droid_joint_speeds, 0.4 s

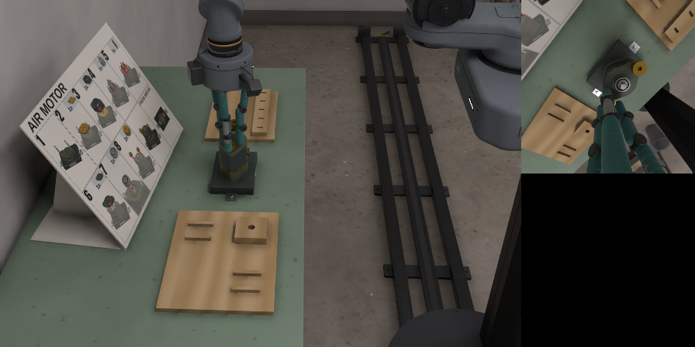R joints 4 -9 43 104 -10 38 4, 592 16 109, 0 0 -100, -15 -99 0, 22. Torso joints 881. Base. Camera 457 1156 874, 5 -80 -60, -100 -5 -2

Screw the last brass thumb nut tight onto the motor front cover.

[-0.22, 0.31, -0.01, 0.03, -0.02, -0.04, 1.62, 0.88, 0.000, 0.000, 0.000, 0.000]
